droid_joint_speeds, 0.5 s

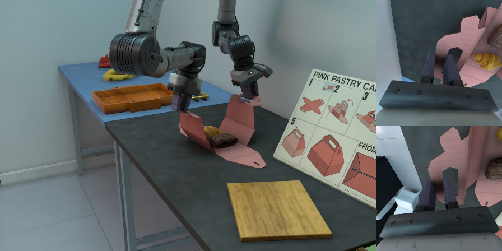R joints 0 38 -91 124 9 -100 -55, 8 -162 151, -16 -24 -96, 54 79 -29, 19. L joints -13 16 -58 115 -18 -102 23, 167 74 151, 15 24 -96, -53 -80 -29, 19. Torso joints 626. Base. Camera 640 -1347 556, -43 84 -33, 90 44 -3

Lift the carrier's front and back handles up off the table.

[-0.04, 0.10, -0.04, -0.02, -0.07, 0.15, 0.01, 1.00, 0.02, 0.08, 0.09, -0.02, 0.11, 0.10, -0.03, 1.00, 0.000, 0.000, 0.000, 0.000]
